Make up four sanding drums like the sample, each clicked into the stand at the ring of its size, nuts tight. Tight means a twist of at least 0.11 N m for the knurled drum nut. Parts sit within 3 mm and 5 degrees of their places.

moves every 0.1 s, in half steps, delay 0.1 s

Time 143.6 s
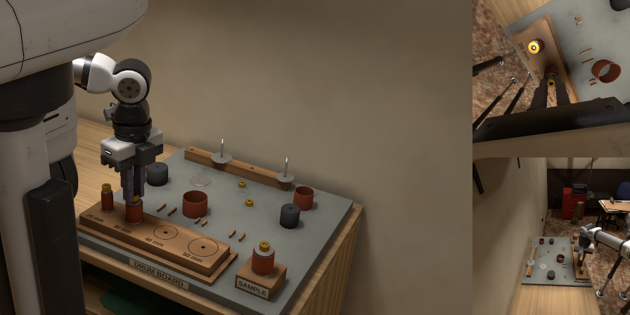C527 R459634469500600500570500571016e372559454

R500500500500618500500
R500500500500618500500e493534505
R500500500500618500500
R500500500500618500500
R500500500500618500500
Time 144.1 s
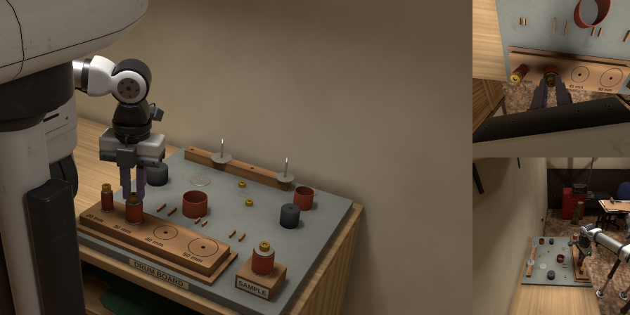C527 R459634469500600500594500466016e371567455

R500500500500618500500
R500500500500618500500
R500500500500618500500
R500500500500618500500
R500500500500618500500
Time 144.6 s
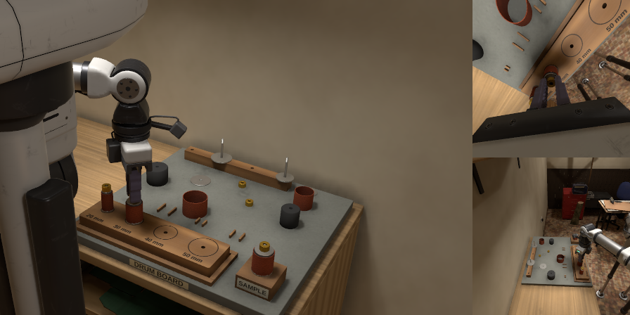C527 R459634469500600500527500404016e370571455

R500500500500618500500
R498500501501618502500e502522504
R498500501501618502500
R500500500500618500500
R500500500500618500500
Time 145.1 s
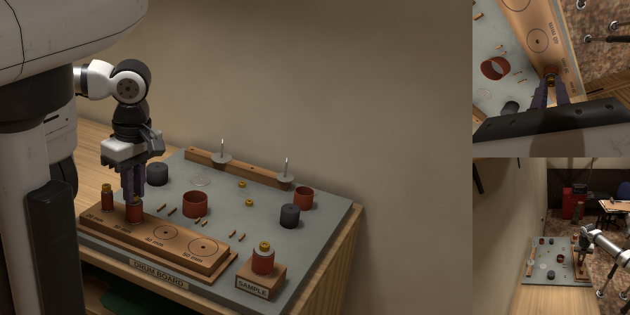C527 R459634469500600500423500436016e370577456

R500500500501618502500
R500500500501618502500
R498500501500618500500
R498500501500618500500
R500500500501618502500
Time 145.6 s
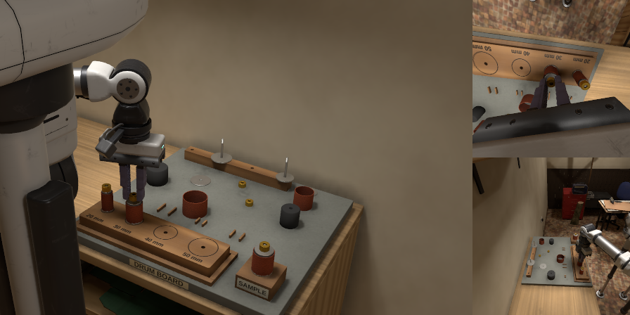C527 R459634469500600500406501534016e370581456

R500500500501614502500
R500502500500598500500
R498502501500574500510
R500500500500546500500
R500500500501514502500
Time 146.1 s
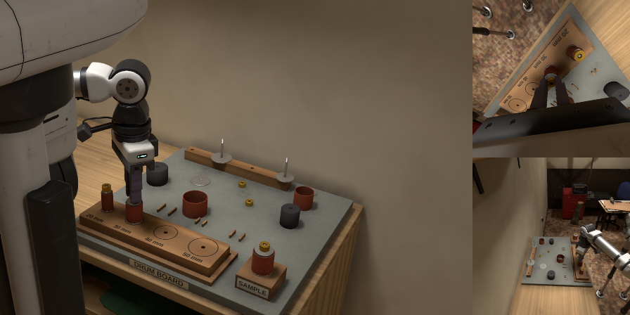C527 R459634469500600500458500591016e370583456

R500500500500460500500
R500500500500412500500e503496501
R500500500500388500500
R500500500500382500500
R500500500500382500500
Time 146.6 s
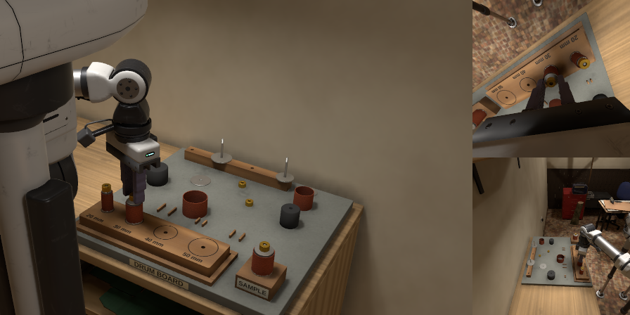C527 R459634469500600500419500558026e371581457

R500500500500382500500
R500500500500382500500
R500500500500382500500e497492499
R500500500500382500500
R500500500500382500500
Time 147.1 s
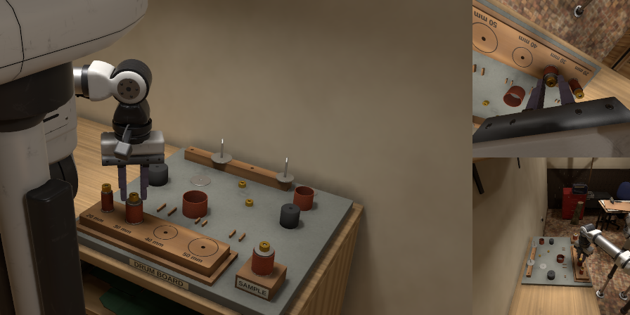C527 R459634469499600500409499459026e371578456

R500500500500382500500
R500500500502382499500
R500500500502382499500
R500500500500382500500
R500498500499382498500
